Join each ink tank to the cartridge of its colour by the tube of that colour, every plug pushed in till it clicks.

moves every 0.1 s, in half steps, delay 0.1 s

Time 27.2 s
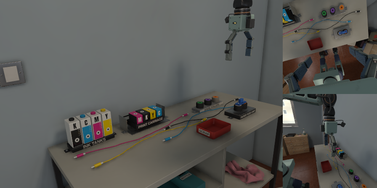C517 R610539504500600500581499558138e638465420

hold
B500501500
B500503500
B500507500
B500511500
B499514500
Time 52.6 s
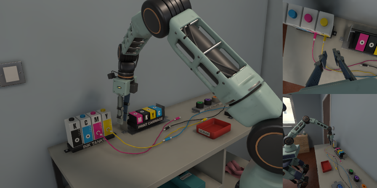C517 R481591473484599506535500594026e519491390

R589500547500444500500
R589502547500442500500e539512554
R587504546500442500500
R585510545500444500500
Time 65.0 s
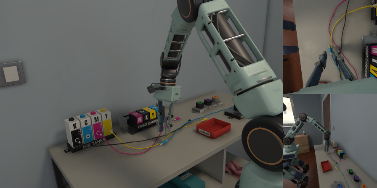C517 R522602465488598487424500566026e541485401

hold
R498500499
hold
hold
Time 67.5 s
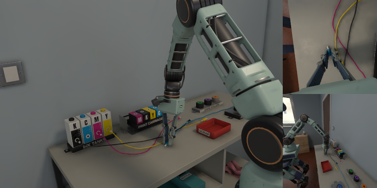C517 R525614462489599487424500565011e541488405

hold
hold
hold
hold
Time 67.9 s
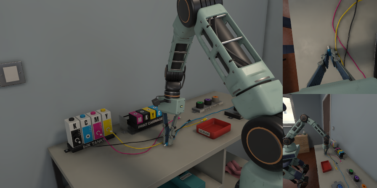C517 R525614462488598487424500565011e541488405

hold
hold
R500492500
R496484500500504500500
R486468496500512500500e492486476
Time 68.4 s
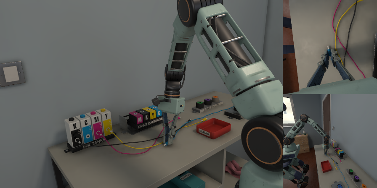C517 R525613462488598487424500566010e542487405

R474454493500522500500
R457444489501534498500
R442444487498544499500
R425450483498550499500
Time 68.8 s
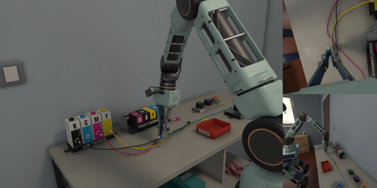C517 R518603460486599490439500579010e540483398

R416458482500554500500
R410468481500554500500
R409474480499554502500
R407484479499552502500
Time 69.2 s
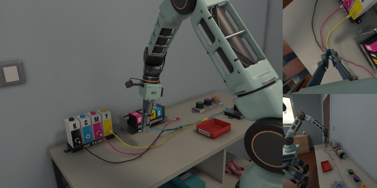C517 R500594456484599496475500597010e535480388

R409494480500552500500e455508467
R406502480500554500500e446514466
R404506479500554500500
R407510479500552500500
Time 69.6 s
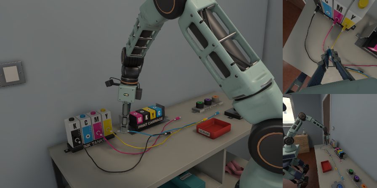C517 R479593452483599502514500599010e526481381

R406514480502554501500
R411518486502554501500
R421522494501552503500
R435526509501550503500
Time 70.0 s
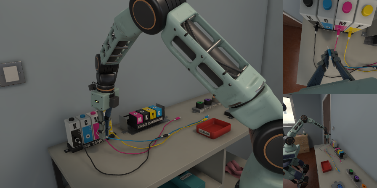C517 R460596448486599509551500586010e513488375

R448528522500548500500
R460524529500540500500e456552505
R473518531501530503500e469544508
R484510521501518503500e483526508
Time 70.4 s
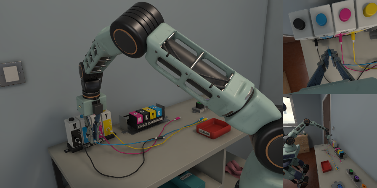C517 R449602453489599513576500565010e502499375

R491504513502510501500
hold
hold
hold
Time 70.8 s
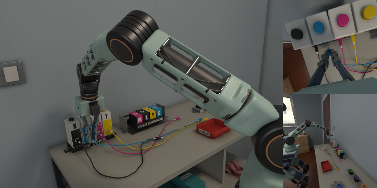C517 R447603456490598514580500559010e499503376

hold
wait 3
R497500505
R495500508498500499500
R491500513
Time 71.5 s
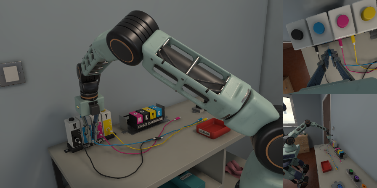C517 R447603456490598514580500560010e499503376

R488500519
R484500521502500501500
R483498523502500504500
R481494526506500506500
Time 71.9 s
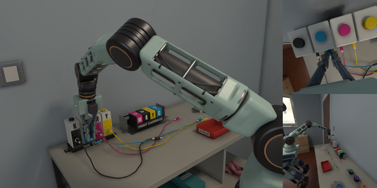C517 R445603460490599513580500560010e498507380

R475492532507500507500
R473490535510500506500
R472490537512500508500
R475490532511500509500
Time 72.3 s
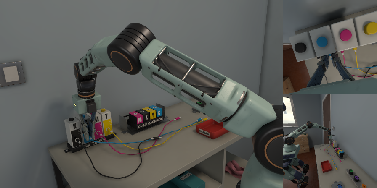C517 R443603461491599513580500559010e498510382

hold
hold
hold
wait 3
R486494517507500504500
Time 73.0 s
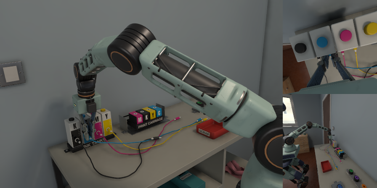C517 R443603462490599513580500559010e498510383

R497498505502500501500
R499500502
R499500502500500500515
hold
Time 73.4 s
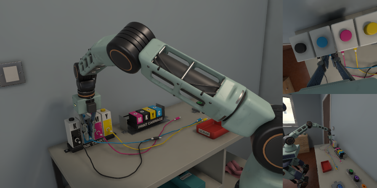C517 R443603462490599513580500559010e498509382

hold
hold
R500498500
R501492498
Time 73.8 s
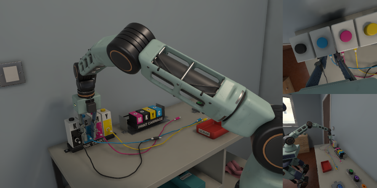C517 R443603462490599513580500559026e498510383

R504484493500502500500
R514472485500506500500
R526462478500514500500
R542462479500526500500
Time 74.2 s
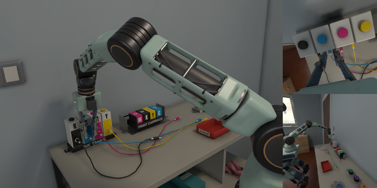C517 R445599460491599514582500557026e499507381

R550472485500536500500e509470460
R558484499500546500500
R561494508498552499500
R564498515499554497500
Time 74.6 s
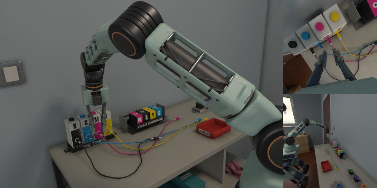C517 R456593458494599516595500531026e502499373

R563498516499554497500
R561498515500554500500
R562500518500554500500
R560498517501552498500
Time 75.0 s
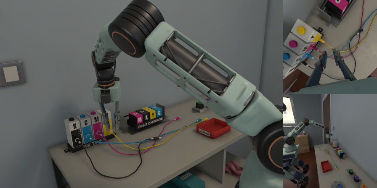C517 R470593461501599517600501490025e502498371

R563498516499552497500e490512501
R562498514498554499500
R561502515500554500500
R563504516501554498500
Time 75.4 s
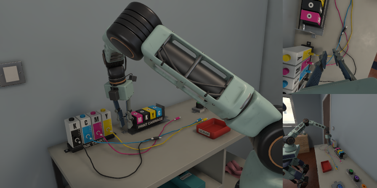C517 R484593464508599514588500452025e501500372

R561508515501552498500
R559512516500552500500
R559514516500552500500
R557516515500552500500
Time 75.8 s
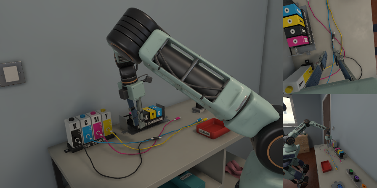C517 R497594468513599511562500421025e500502375

R555518514500550500500e491526525
R551520513500544500500
R541522510498536499500
R529518507501526498500
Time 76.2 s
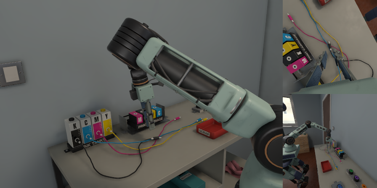C517 R508599470516599505531500405026e499507380

R514512504501514498500
R504506500
hold
hold
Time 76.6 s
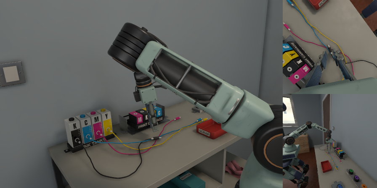C517 R511601471517598504521500402026e498509383

hold
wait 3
R503508499498498506491
R503518499497494512500
R504530500496492517500
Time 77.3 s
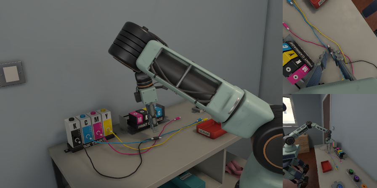C517 R512602471514599503523500403021e499509383

R503538499494490520500
R502540501495492518500
R502532501497494512500
R498520499
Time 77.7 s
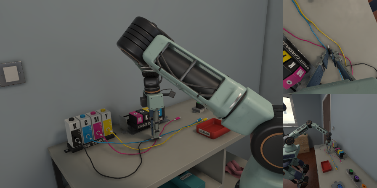C517 R512610471501600500529500404017e503507389

R498512499
hold
hold
R500500500500500500493
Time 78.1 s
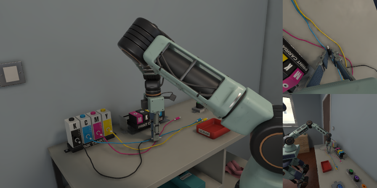C517 R512612471500600500530500405016e504507390

hold
hold
R500500500500500500497
hold
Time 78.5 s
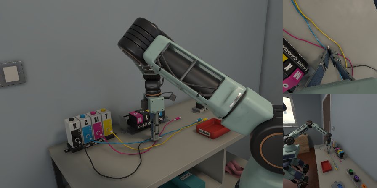C517 R512612471500600500530500405011e504507390

R500498500500500500497
hold
R500500500
hold
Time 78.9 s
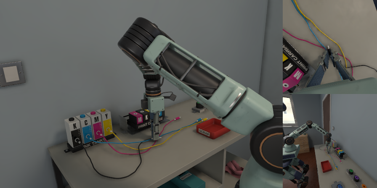C517 R512612471500600500530500405011e504507390

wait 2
R499496502
R498492503500496500500
R494488510501490498500
R488488516502482497500
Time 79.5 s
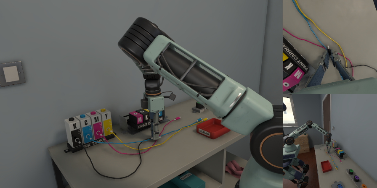C517 R512612471500600500531500405011e504507390

R483492523504472493500e493512500
R480496528505464492500e491518504
R478502527504466493500
R481510523503472495500
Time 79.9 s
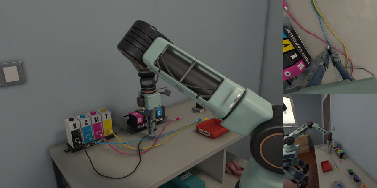C517 R508610476504600503549500413011e503509391

R486514517503482495500
R492516512502492497500
R496512507
R498508503
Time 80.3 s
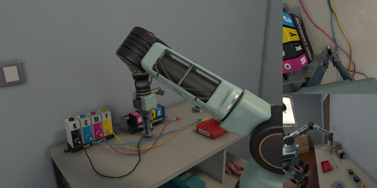C517 R505612480508600505561500421011e502512393

hold
R500502500500500500506
R500500500
hold
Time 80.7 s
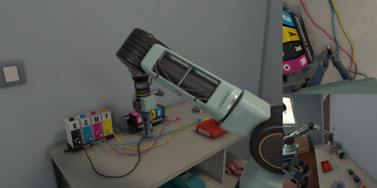C517 R505613480507600506561500421011e502513393

hold
hold
R498502499506500494500
R498504499510500488492
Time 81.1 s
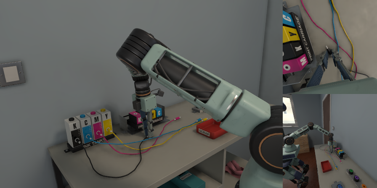C517 R505613480508600505561500421017e502513393

R499504497509500489483
R500502500
hold
hold
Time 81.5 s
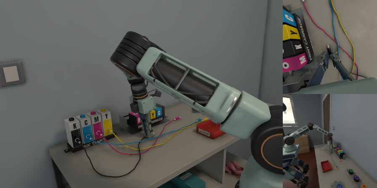C517 R505614480514598511561501421011e499515389

hold
hold
hold
R500494500499500502500
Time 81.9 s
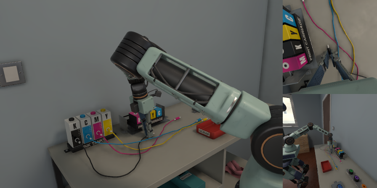C517 R505614480514598511561500421010e499515389

R499486502500502504500
R501470506499508513500
R502460508499514523500
R504452512499522535500
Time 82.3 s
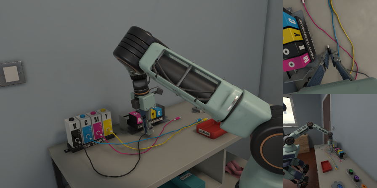C517 R505609481507599510558504418010e501512390

R503450514500528545500e553444517
R504448517500530548500
R504448519500530548500
R505450522499528549500
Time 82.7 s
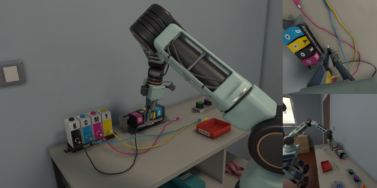C517 R505599484478597512536520409010e512500393

R507452526499528549500
R507454526499530549500
R506456528499530549500
R509464534500528548500
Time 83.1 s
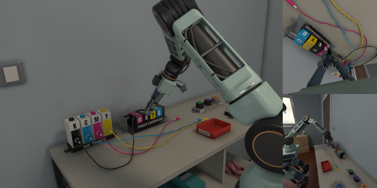C517 R507588489447582521506528404010e525491398

R512472541500530548500e539502532
R511484542500530548500
R505494544500530548500
R498500541500530548500
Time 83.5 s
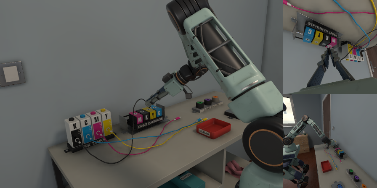C517 R509583498428560535475524406010e535491404

R487504535500530548500
R477504528500528548500
R476508523500528545500
R478514519500524538500
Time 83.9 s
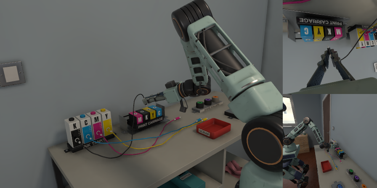C517 R505584506420529553447508416010e539498414

R483516515500518526500
R489514510499510516500
R495512504500504507500e489518510
R499506502501502503500
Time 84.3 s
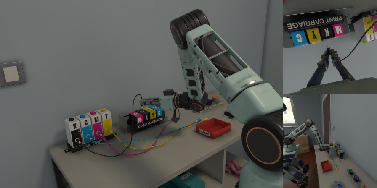C517 R502587508422518560439500421010e538502417

R497502501
hold
R500500500
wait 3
R500506500
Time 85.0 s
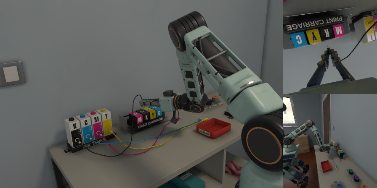C517 R502588508422518561438500421010e537504418

R498512499
R498518499502500501500
R498522499
R498526499501500498500
